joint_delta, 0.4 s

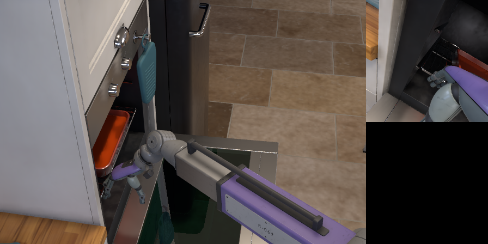R joints 37 85 143 34 -62 -42, 660 -315 -13, 1 20 -98, 100 -1 1, 93, tips 15 -10 122, 21 103 119, 4 99 124, -13 105 119, -28 101 98. Torso joints 617. Camera 264 704 1202, 15 -74 -65, -98 -18 -2

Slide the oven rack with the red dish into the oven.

R500500502497494501500t500500500m500520495
